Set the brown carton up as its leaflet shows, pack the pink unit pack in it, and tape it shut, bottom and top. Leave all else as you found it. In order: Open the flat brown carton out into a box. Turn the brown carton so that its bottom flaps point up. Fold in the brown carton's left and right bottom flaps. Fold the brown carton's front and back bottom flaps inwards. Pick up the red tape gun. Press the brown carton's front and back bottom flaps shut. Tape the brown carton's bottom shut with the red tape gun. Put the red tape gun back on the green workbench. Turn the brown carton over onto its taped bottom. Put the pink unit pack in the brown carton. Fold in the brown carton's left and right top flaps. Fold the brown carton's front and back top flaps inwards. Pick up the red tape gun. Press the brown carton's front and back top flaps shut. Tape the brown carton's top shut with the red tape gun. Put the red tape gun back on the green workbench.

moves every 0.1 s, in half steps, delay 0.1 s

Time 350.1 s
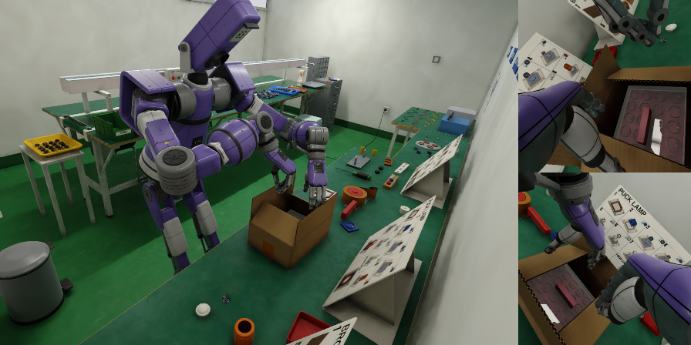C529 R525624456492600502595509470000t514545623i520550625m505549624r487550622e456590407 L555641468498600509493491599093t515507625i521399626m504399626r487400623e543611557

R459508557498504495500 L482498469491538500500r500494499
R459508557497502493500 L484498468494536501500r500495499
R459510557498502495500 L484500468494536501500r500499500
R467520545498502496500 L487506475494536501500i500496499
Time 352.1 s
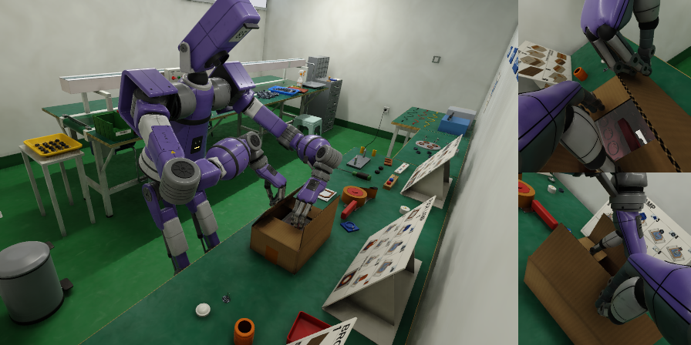C529 R523643464500600500594500466000t514545623i520550625m505549624r488548621e456599410 L549650456500600499558500582094t515506624i521400625m504394625r488396622e542613542

L502486499t500496500i500505500m500506501r500505500
Lt500496500i500505500m500505500
Lt500495500i500505500m500505500r500505500
L502500499500498500500i500505500m500505500r500505500
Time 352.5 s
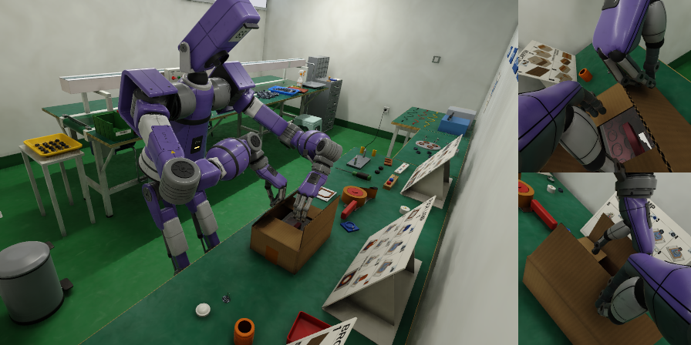C529 R523644464500600499594500466000t514545623i520550625m505549624r488548621e456600410 L549646456500600500556500583079t515499625i521407625m504402626r488402622e543612543

Lt500496500i500505500m500505500r500505500
Lt500496500i500505500m500505500r500505500
Lt500496500i500505500m500505500r500505500
Lt500496500i500505500m500505500r500505500
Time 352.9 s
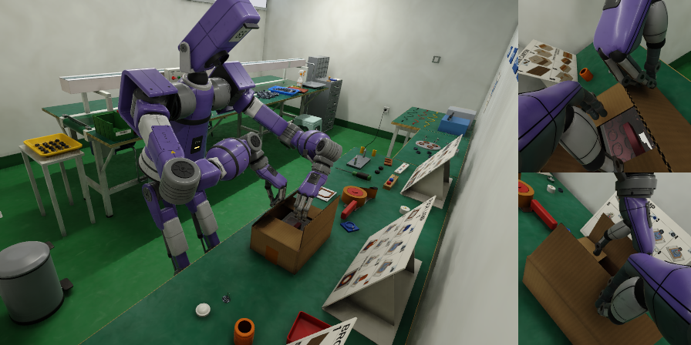C529 R523644464500600499594499466000t514545623i520550625m505549624r488548621e456600410 L549646456500600500555500584068t515494624i521414625m504409625r488408622e543612543

Lt500496500i500505500m500505500r500505500
L502492499500496500500t500496500i500505500m500505500r500505500
L502476499500490500500t500496500i500505500m500505500r500505500
L502462499500484500500t500496500i500505500m500505500r500505500
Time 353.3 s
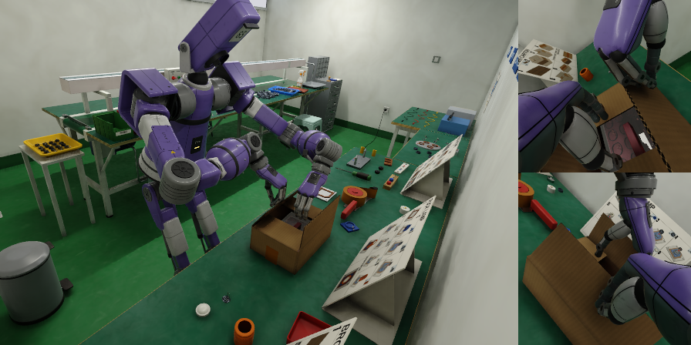C529 R523644464500600499594499466000t514545623i520550625m505549624r488548621e456600410 L549646456500600500554500584057t515489624i521420625m504415625r488414622e543612543

L500460500500480500500t500496500i500505500m500505500r500505500e511484510
L500460500501478502500t500496500i500505500m500505500r500505500
L502464499501476502500t500496500i500505500m500505500r500505500
L502464499500476500500t500496500i500505500m500505500r500505500
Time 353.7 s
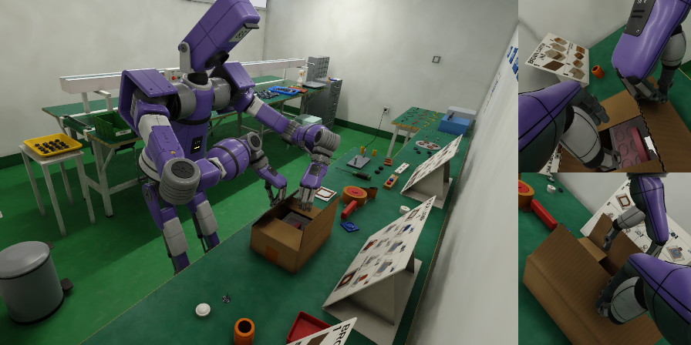C529 R523644464500600499594500466000t514545623i520550625m505549624r488548621e456600410 L549637456500600500542500591046t515485624i521426625m504421626r488421622e545609545

L500464500500474500500t500496500i500505500m500505500r500505500
L502466499500474500500t500496500i500505500m500505500r500505500
L504466498500474500500t500496500i500505500m500505500r500505500
L511472495497476499500t500495500i500505500m500505500r500505500
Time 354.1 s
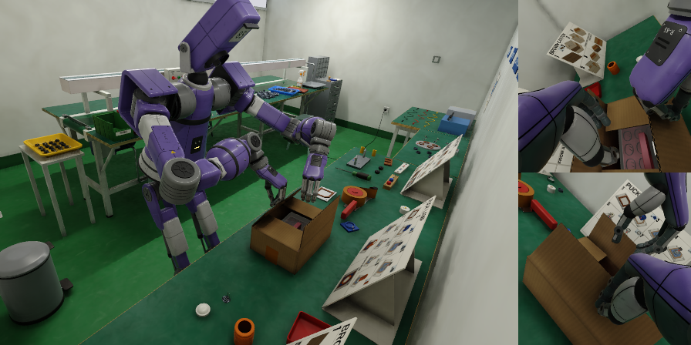C529 R523644464500600499594500466000t514545623i520550625m505549624r488548621e456600410 L549629456500600500524500597034t515480625i521433625m504428625r488427622e546607547

L520478491494476501500t500495500i500505500m500505500r500505500
L532488488489478500500t500495500i500505500m500505500r500505500
L544496485487478499500t500495500i500505500m500505500r500505500
L551500482485480500500t500495500i500506500m500505500r500505500
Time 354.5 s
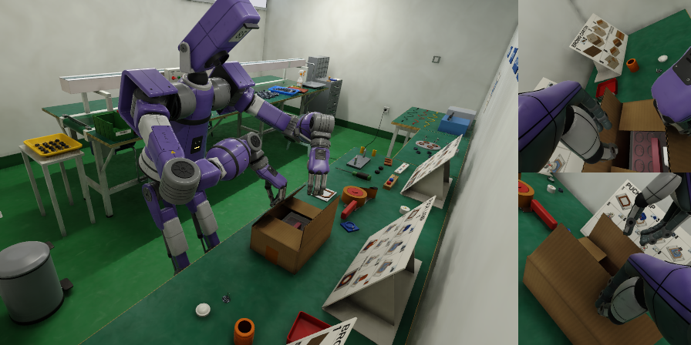C529 R523644464500600499594500466000t514545623i520550625m505549624r488548621e456600410 L553625455500600496507504600022t515474625i521439626m504434626r488433622e547606548

L552502479484480498500t500495500i500506500m500506500r500505500
L554504479484480498500t500495500i500506500m500506500r500505500
L552502479482480499500t499495500i500505500m500506500r500505500
L548508481484480498500t499495500m500506500r500505500
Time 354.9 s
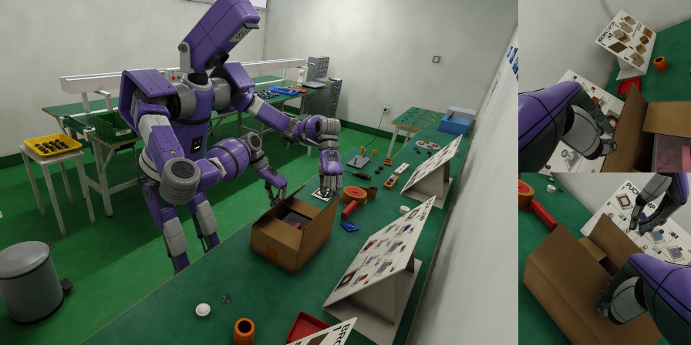C529 R523644464500600499594500466000t514545623i520550625m505549624r488548621e456600410 L564625450502599485492515598009t516468625i521446626m504441626r488440622e546608548

L545518483486482497500t500494500m500506500r500505500
L535536485488486499500t500494500r500505500
L523556492491490500500t500494500r500505500
L507566501t500494498i500504499m500503499
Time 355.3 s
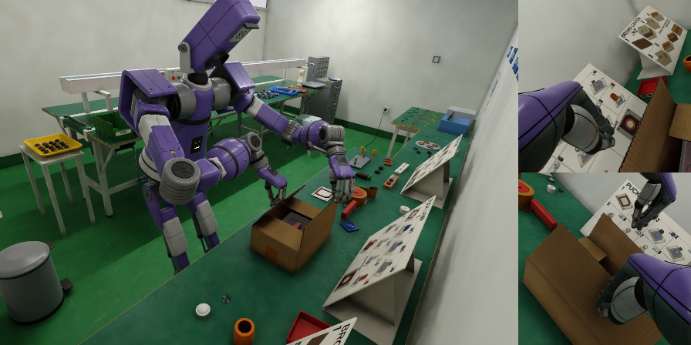C529 R523644464500600499594500466000t514545623i520550625m505549624r488548621e456600410 L573628446506597475480525595000t515462625i521449626m504448626r488446622e544611547

L490556511t502485494i500509496m500505497
L477538521t503480491i499513494m500506497
L465514530503500501500t504470484i498519490m501508495
R502504499 L460506537507500501500i498519491
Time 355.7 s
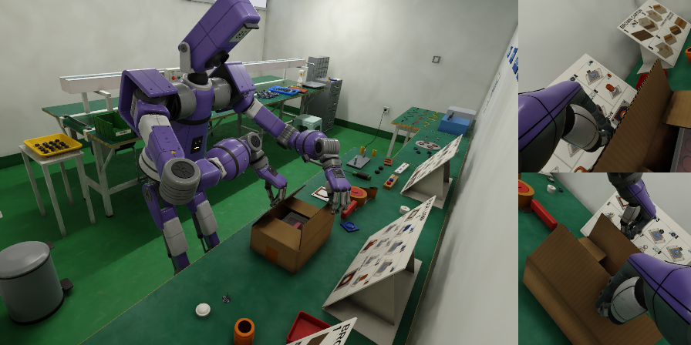C529 R524644464500600499594500466000t514545623i520550625m505549624r488548621e456600410 L572639448506596473478527594000t514456623i521449625m504451625r488449622e540617552

L456510539510500502500t505474486i498519491
R505508496 L456518539512500503500
R508514492 L455530537513500505500
R513522485 L457540532513500505500
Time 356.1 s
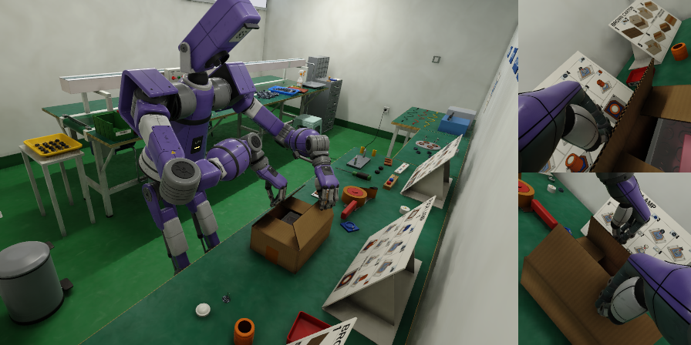C529 R524644464500600500594500466000t514544623i520550625m505548624r488548621e456600410 L564641456505598479477521595000t514453622i521449626m506450625r488450622e539618559

R518534481 L462550528515500504500i497523489m499510495r500504500
R519548479 L467556525515500504500t504481491i498520491m499509496
R517558479 L472562521515500504500t503486494i498517493m500507497
R512550484 L479552516512502503500i498514494m501505498r500497500
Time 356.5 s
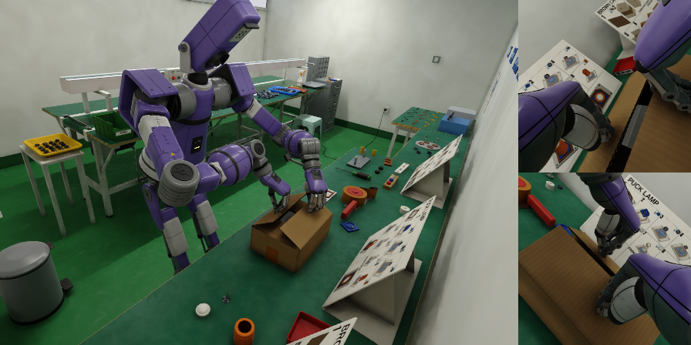C529 R527650461500600500594500467000t514544623i520550625m505548624r487550621e455602411 L556649462503599488476513596000t514453622i522448626m503451625r488452622e536620563

L491530508t504486494i499513495m501504498
R501514493
Lt504484493i499513494m501505497
L498510501503500501500t504483492i499514494
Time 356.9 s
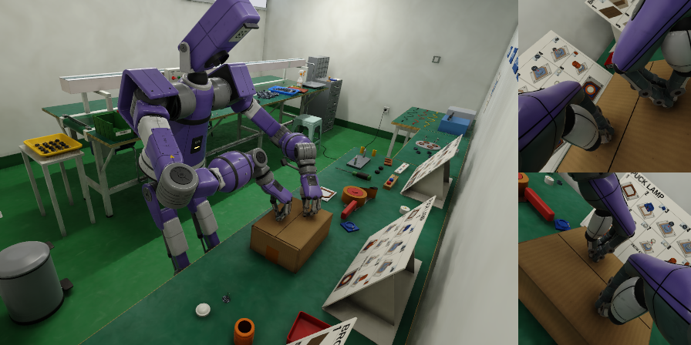C529 R529655459500600500594500467000t513544623i521549624m505549624r487550622e454604411 L554655464502600492477508597000t514454623i521449626m504451625r488450622e535621564

Lt504481491i498515493m501506497
Lt504478489i497517492m501507496
R496492500498498501500e502488495 L508490492500498500500t505477488
R488458507499494503500e503472488 L523452479492494497500t506476487i500518491m500508495
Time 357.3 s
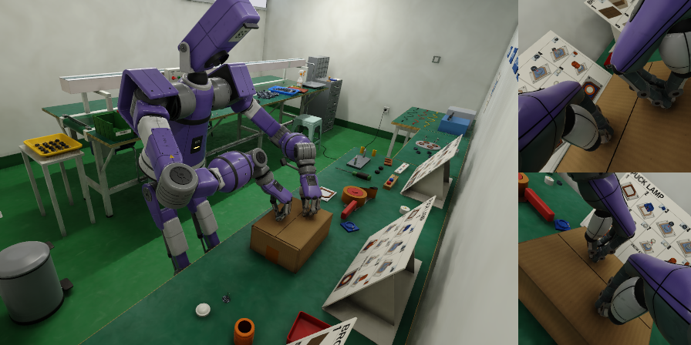C529 R529655459501600500594499467000t513545623i521549625m505549624r487550622e454604411 L553655464502600492477508597000t513454622i519449626m505450625r488449622e535621564

R482428514501492502500e507462486 L535418470485492496500t505476487i498519491
R478418520500494500500e510462489 L535408476488492497500t505476487
R488424516t505520490i499488494m500497498r500505501 L539416494493488499500t505481490i498514493m501504497r499497500
R504434509t502494501i501512502m499518503r499522504 L548430516500482500500t503504500i499496500m500488502r499485501
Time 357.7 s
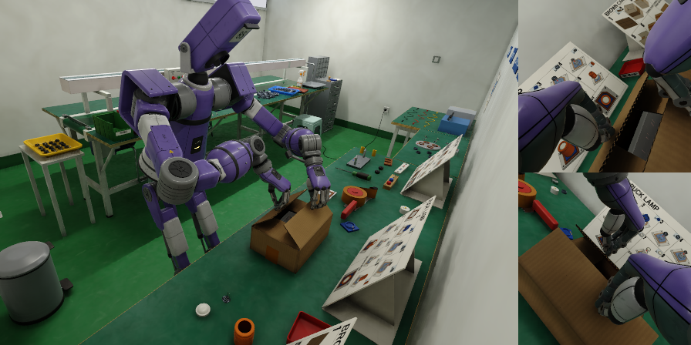C529 R526643462500600500596500471000t513545623i521550625m505549624r487550622e455598409 L559641459504599485472515595000t513452622i522450625m503451624r488449622e538618560

R523444498t501463504i501535503m499541503r498541502 L557450540506476504500t502530503i500473501m499472502r500474501
R536452488t500452503i501546500m500542501r500541498 L562466558512472508500t502537504i501466501m499471502r500474500e520462522
R544456485t501459500i500535498r502526496 L568476571515468509500t500532502i499478500m501482499r501483499
R544462485m500514497r502511497 L569484572516466506500i499488499m501489499r500490499
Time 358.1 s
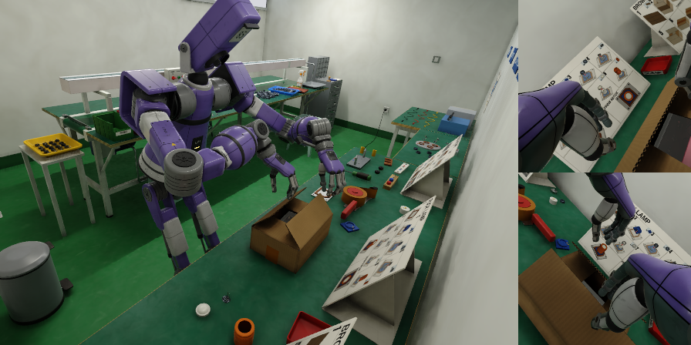C529 R529630462500600500596500471053t514515627i521583628m504585628r486589624e459591409 L571629467504599489457511589034t515476625i522427627m503426627r487425623e543611562

R537470486 L568496571513468505500r500494499
R528478490500502500500t500497499 L568512566509470505500i500496499
R516486493m500501500 L571532567506472504500
L572550565503474501500
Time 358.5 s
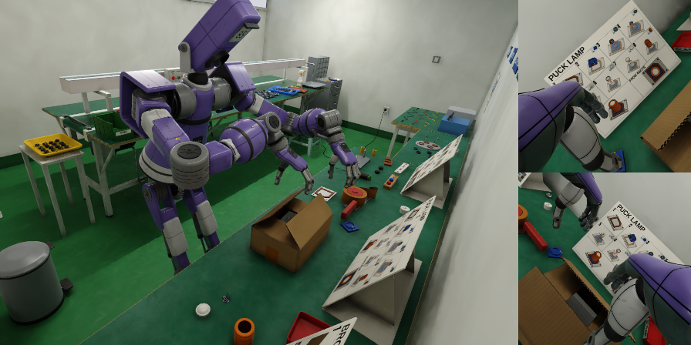C529 R537624459500600500596500471088t515495625i521599626m504599625r488600621e463587410 L585628482500600499437501578061t515491625i521415626m504415626r487415622e544606567

L570556561502474499500
L571560563502474499500
L571560563499474498500
L571562563499474498500
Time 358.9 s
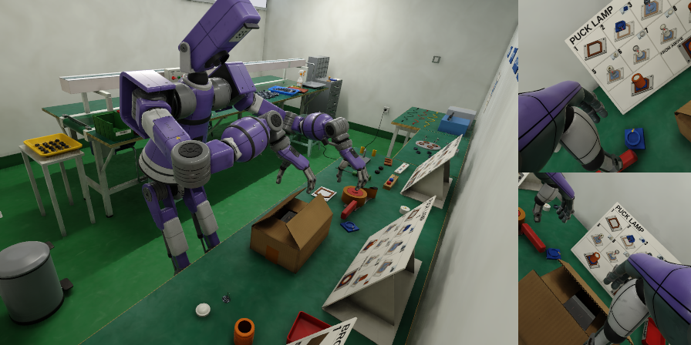C529 R538623459500600500596500470089t515494624i521599626m504599625r488600621e463587411 L599639495499600500423499564062t515491625i521415625m504415626r487414622e542607573

L555548550500480500500
L526522524
R500500500
L499500498501500497500
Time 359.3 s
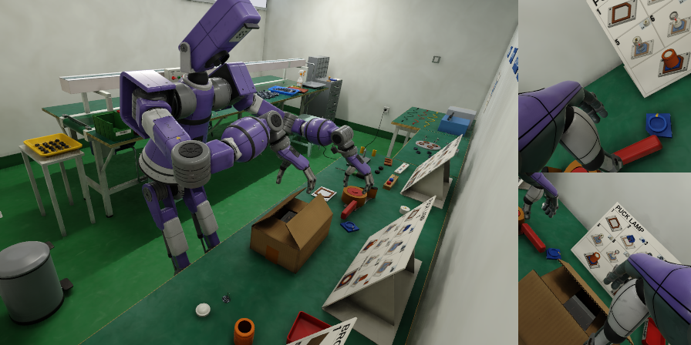C529 R538623459500600500596500470089t515494624i521599626m504599625r488600621e463587411 L610649506499600500415499553062t515491625i521415625m504415626r487414622e541608574

hold
hold
E508498
E532493
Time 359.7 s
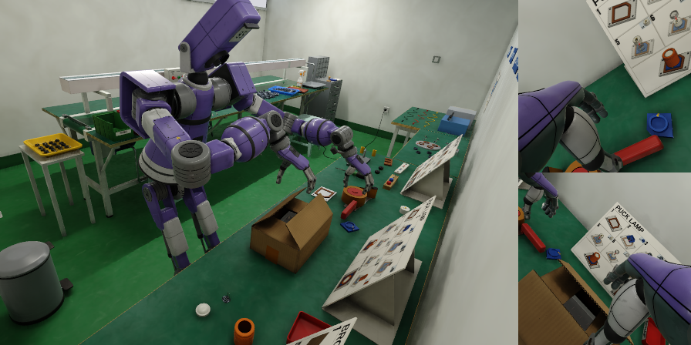C529 R538623459500600500596500470089t515494624i521599626m504599625r488600621e464587411 L610649505500600500415500553062t515491625i521415625m504415626r487414622e540609574

E563486
E587481
E591480
E572484
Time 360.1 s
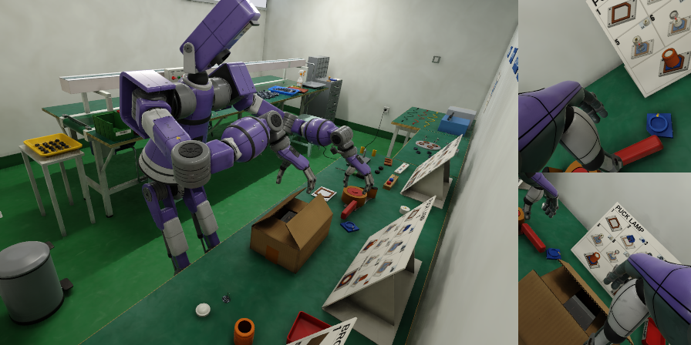C529 R538623459500600500596500470089t515494624i521599626m504599625r488600621e464587411 L610649505500600500415500553062t515491625i521415625m504415626r487414622e540609574

hold
hold
hold
hold
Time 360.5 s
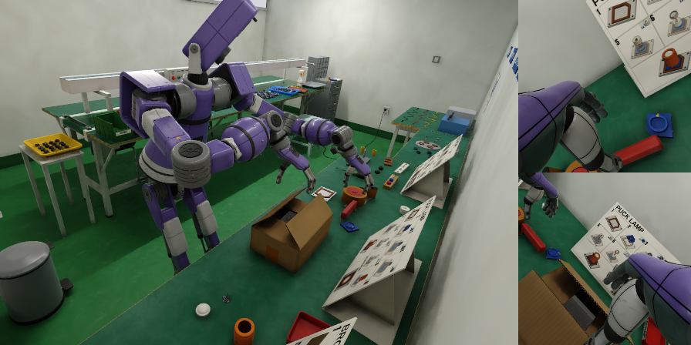C529 R538623459500600500596500470089t515494624i521599626m504599625r488600621e464587411 L610649505500600500415500553062t515491625i521415625m504415626r487414622e540609574

hold
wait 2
L502540500500506500500
L504580498500514500500
L504592498500514500500
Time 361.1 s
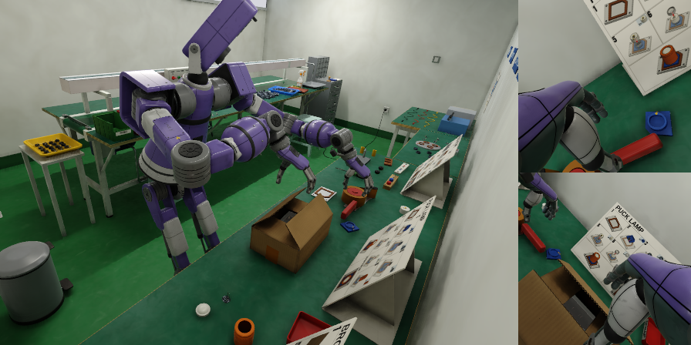C529 R538623459500600500596500470089t515494624i521599626m504599625r488600621e464587411 L611654505500600500417500556062t515491625i521414625m504415626r487414622e540609574

L504578500500510500500
L502566500500506500500
L500552500
L500546500
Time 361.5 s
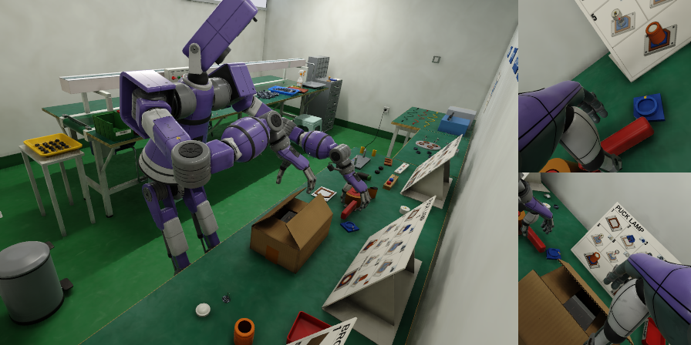C529 R538623459500600500596500470089t515494624i521599626m504599625r488600621e464587411 L611670505500600500421500561062t515491625i521414625m504415626r487414622e538614571

L500540500
L500526500
hold
hold
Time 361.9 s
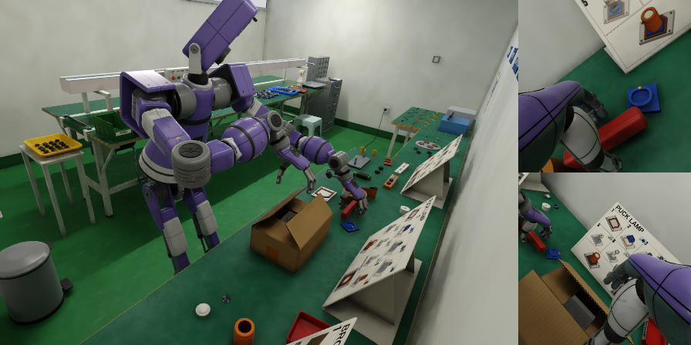C529 R538623459500600500596500470089t515494624i521599626m504599625r488600621e464587411 L611677505500600500421500561062t515491625i521414625m504415626r487414622e537617568

hold
Lt500495500i500506500m500505500r500505500
hold
Li500505500m500505500r500505500
Lt500496500i500505500m500506500r500505500
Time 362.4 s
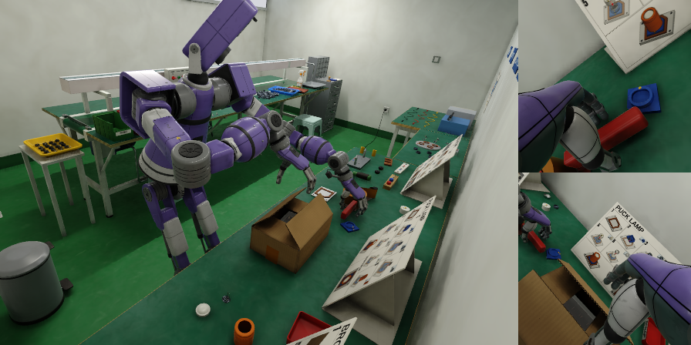C529 R538623459500600500596500470089t515494624i521599626m504599625r488600621e464587411 L611677505500600500421500561053t515488625i521420625m504419626r487419622e537617568

Lt500496500i500505500m500506500r500505500
Lt500496500i500505500m500506500r500505500
Lt500496500i500505500m500506500r500505500
Lt500496500i500505500m500506500r500505500
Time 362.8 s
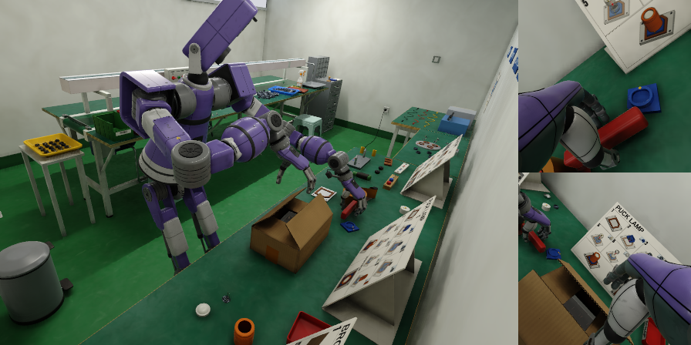C529 R538623459500600500596500470089t515494624i521599626m504599625r488600621e464587411 L611677505500600500421500561042t515483625i521426625m504427626r487425622e537617568

Lt500496500i500505500m500506500r500505500
Lt500495500i500505500m500506500r500505500
Lt500495500i500505500m500506500r500505500
Lt500495500i500505500m500506500r500505500
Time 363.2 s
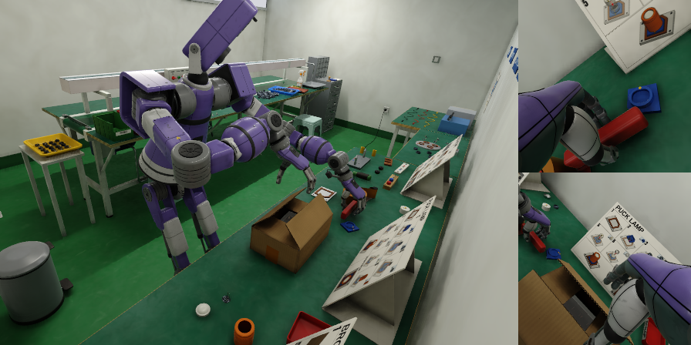C529 R538623459500600500596500470089t515494624i521599626m504599625r488600621e464587411 L611676505500600500421500561030t515478625i521432625m504435626r487431622e537617568

Lt500494500i500505500m500506500r500505500
Lt500499499i500505500m500506499r500505500
Lt500500499i500505500m500506499r500505500
Li500505500m500501499r500505500
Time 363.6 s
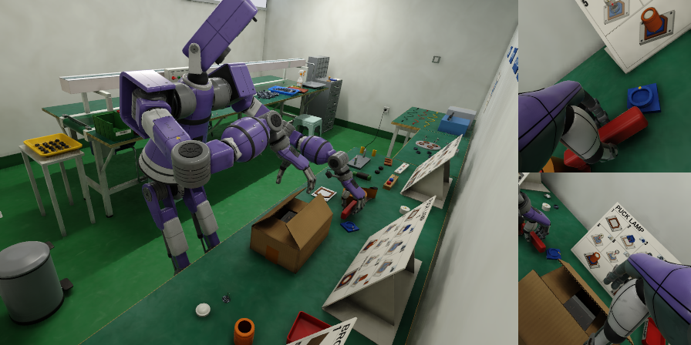C529 R538623459500600500596500470089t515494624i521599626m504599625r488600621e464587411 L611676505500600500421500561021t515476625i521438625m504441626r487437622e537617568

Li500505500r500505500
Lt500499500i500505500r500505500
Lt501494499i500503499m500502499r500506500
Lt502481496i499509496m501505498r501503499
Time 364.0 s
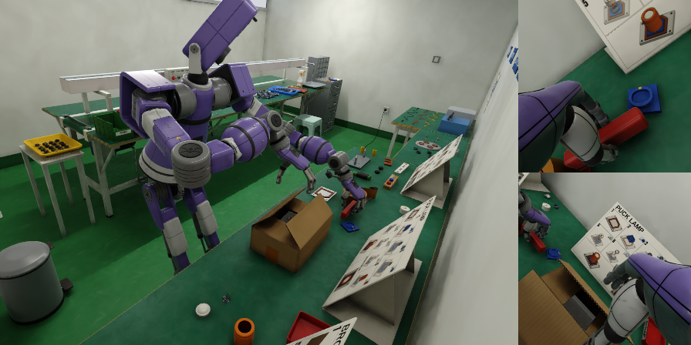C529 R538623459500600500596500470089t515494624i521599626m504599625r488600621e464587411 L612676505500600500421500561020t515477624i521443626m504441625r487443622e537617568

Lt503469490i499514493m501508497r501505498
L502484502504500498500t503466488i499516493m501509497r501507497
L506454506508500492500i499517492m500510496r501506497
L510430512512500488500
L511422516514500489500t503466487i498517493e517468523
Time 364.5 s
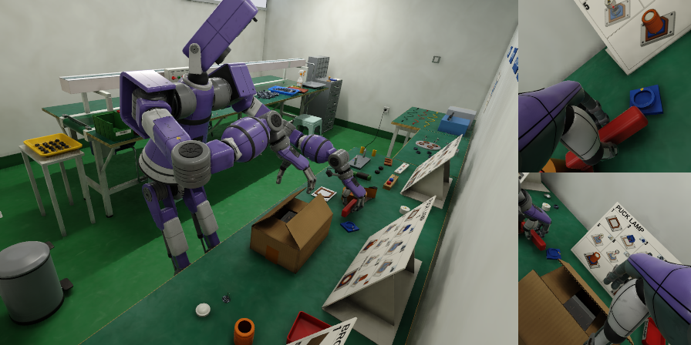C529 R538623459500600500596500470089t515494624i521599626m504599625r488600621e464587411 L612673506502600503421500561016t515475624i522444625m505444625r488444622e537616569

L515424519516500489500i498516494r500503499e517466517
L517424521516500489500
L519428525516500489500
L521432529516500489500
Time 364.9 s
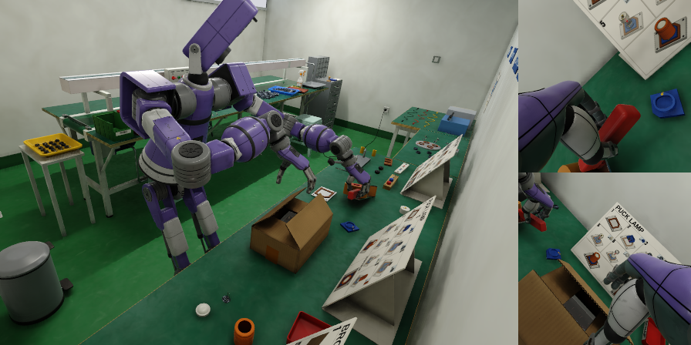C529 R538623459500600500596500470089t515494624i521599626m504599625r488600621e464587411 L615657510511599513421501562016t516475624i519444625m504444625r488445621e540609574

L525436531516500489500t502466487i501518492
L529436533516500489500
L529442537516500489500
L531446539516500489500
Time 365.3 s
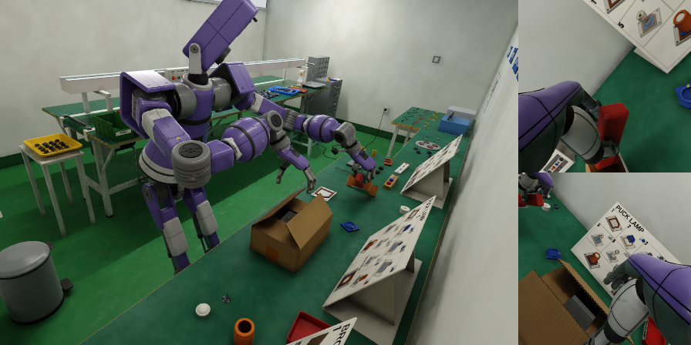C529 R538623459500600500596500470089t515494624i521599626m504599625r488600621e464587411 L621643517520595524421501562016t517475624i525444625m504444625r488447620e543604576

L534448543514500491500
L536450545512500492500t500467487i494516493r500501500
L534452543508500494500
L533448541
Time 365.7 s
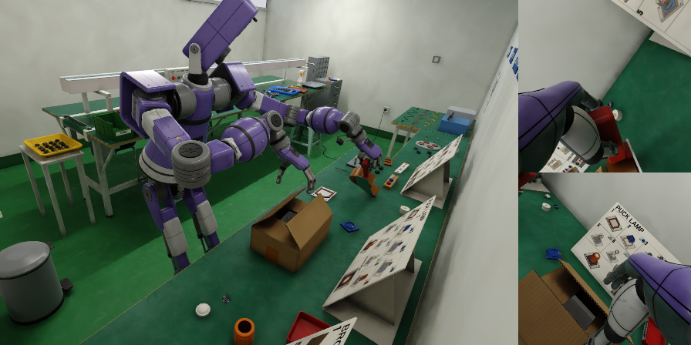C529 R538623459500600500596500470089t515494624i521599626m504599625r488600621e464587411 L628632526526591533421500562016t516474624i525444625m504443626r488448620e544599577

L523442531
L515432521i498519492r500501500
R500500500 L503428518502504500500
R502500502 L489434524502510502500t503469488m501511494r500502499
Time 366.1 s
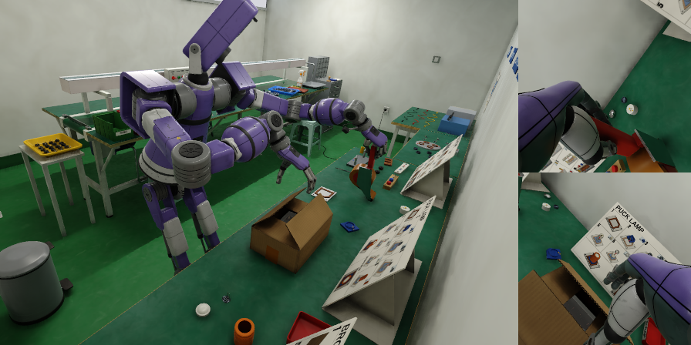C529 R538623459500600500596500470089t515494624i521599626m504599625r488600621e464587411 L633621533527590534421500562015t515473624i519443625m504443626r488449620e546594578

R504500506500498500500 L473444537500518504500
R506500508 L458456551498526506500t499469488i504521491
R508502510500498500500 L448464558496532506500e459456589
R508502510500498500500 L442468562494536508500t498469488m501509496r500500501e449442594
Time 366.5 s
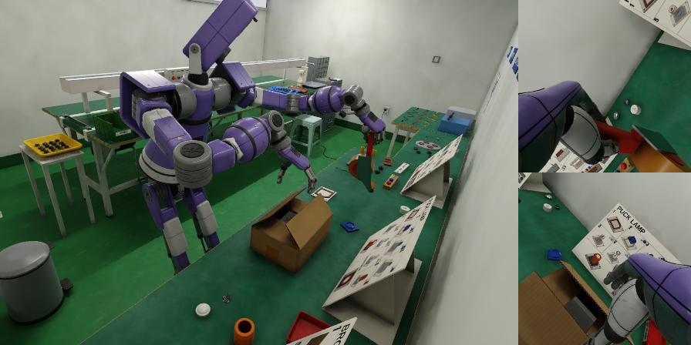C529 R539623460500600500596500471089t515494624i521599626m504599625r488600621e465587411 L629609540529591530429499571015t518473624i516442625m504444625r488450620e543588587

R510502510500496500500 L440470564494536510500e443422590
R510500510e510494504 L438470564496538510500
R510500510 L438470562496538510500t497469488m500509495r500502499
R508500508500498500500 L440466562494536510500
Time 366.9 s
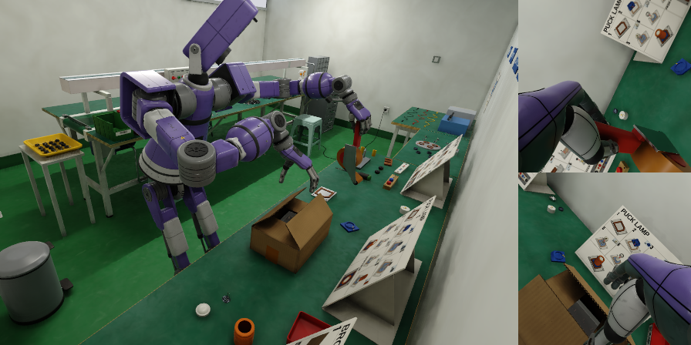C529 R541623462500600500596500473089t515494624i521599626m504599625r488600621e467587413 L616603553530593519451499587015t517473624i516442625m504444625r488450621e531571606

R508504508500496500500 L442468566494536510500
R510502510 L442468566494536508500
R510500512500498500500 L442472566494538510500
R510500510500498500500 L439470568494538510500t497469488i503522490m501510495
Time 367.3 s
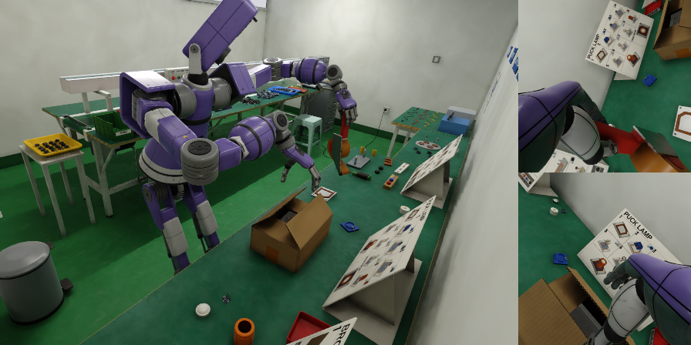C529 R543623464500600500597500475089t515494624i521599626m504599625r488600621e468586414 L604597565529595507475500597015t516473624i516442625m503444625r488450620e519554613

R510500510 L440470564496538510500
R508502510500498500500 L442470562496536510500t497469488i501520491
R508502508500496500500 L444472564496536510500t500468488i497514494
R510502508 L442472566496538510500
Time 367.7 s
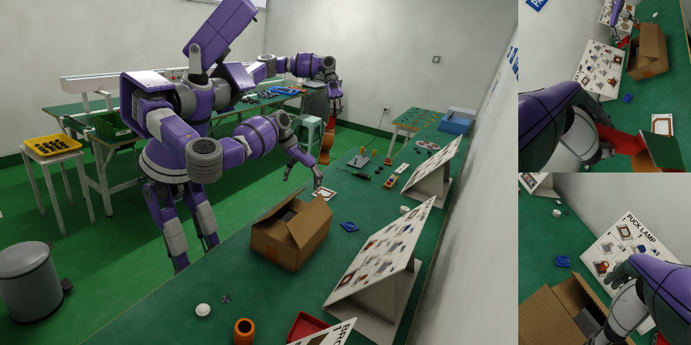C529 R545624466500600500597500476089t515494624i521599626m504599625r488600621e471586416 L591591578524597496502504600016t510474624i523445625m504442626r488451620e513552617

R510500510500498500500 L442472564496538510500t504468488i500516493
R508500512500498500500 L442472564496536510500
R506500508500498498500 L454478548498528508500t505468489i498515494m501513494
R504502502 L475488525t506468488i496513494
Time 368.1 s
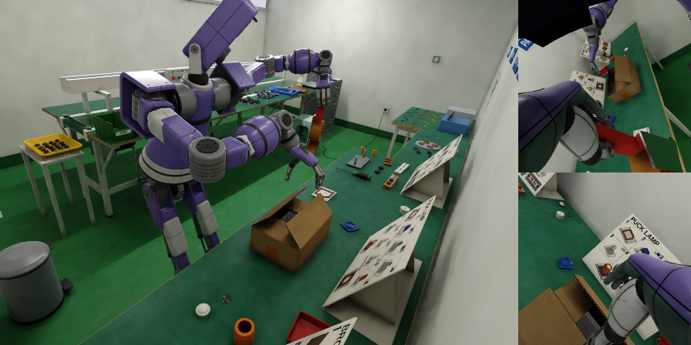C529 R547624469499600500598500478089t515494624i521599626m504599625r488600621e472587418 L579585591516598486528509595016t510474624i524445625m503442626r488451620e511553618

L494496506502504504500
Li498516493
hold
Li500518492
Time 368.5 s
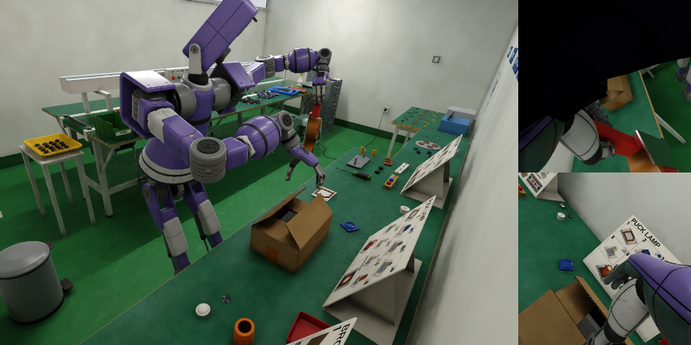C529 R548624469500600500598500479089t515494624i521599626m504599625r488600621e473587418 L576584594513598485534510593016t512474624i520443625m503442626r488452620e511553617

hold
hold
L500498500500500500500t505468488i497516493 B502496494
B505490484
